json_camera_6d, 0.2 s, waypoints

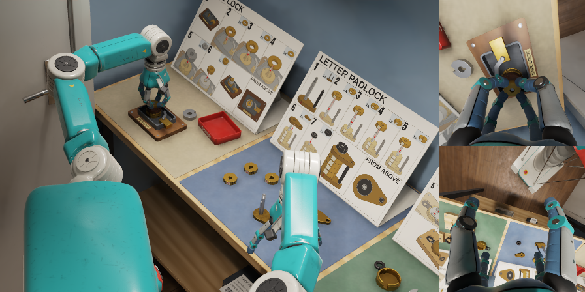R 136 206 1516, -7 76 65, -21 -64 74, 126, tips 0 -73 123, 72 0 123, 0 72 123, -72 0 123. L -191 -128 2146, -8 76 65, -43 56 -71, 21, tips 0 17 122, 16 0 121, 0 -17 122, -19 0 122. Base. Camera 2215, 7 -76 -65
{"right": {"position": [0.136, 0.206, 1.516], "rotation": [-0.975, 0.081, -0.205, -0.208, -0.644, 0.736], "gripper": 0.126, "thumb": [0.000, -0.073, 0.123], "index": [0.072, 0.000, 0.123], "middle": [0.000, 0.072, 0.123], "ring": [-0.072, 0.000, 0.123]}, "left": {"position": [-0.191, -0.128, 2.146], "rotation": [0.900, 0.331, -0.283, -0.429, 0.560, -0.709], "gripper": 0.021, "thumb": [0.000, 0.017, 0.122], "index": [0.016, 0.000, 0.121], "middle": [0.000, -0.017, 0.122], "ring": [-0.019, 0.000, 0.122]}, "base": [0.000, 0.000, 0.000]}

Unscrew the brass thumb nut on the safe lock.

{"right": {"position": [0.136, 0.206, 1.516], "rotation": [-0.975, 0.081, -0.205, -0.208, -0.644, 0.736], "gripper": 0.126, "thumb": [0.000, -0.073, 0.123], "index": [0.072, 0.000, 0.123], "middle": [0.000, 0.072, 0.123], "ring": [-0.072, 0.000, 0.123]}, "left": {"position": [-0.192, -0.129, 2.146], "rotation": [0.996, 0.081, 0.035, -0.026, 0.647, -0.762], "gripper": 0.005, "thumb": [0.000, -0.015, 0.096], "index": [-0.024, 0.000, 0.082], "middle": [0.000, 0.024, 0.081], "ring": [0.025, 0.000, 0.080]}, "base": [0.000, 0.000, 0.000]}
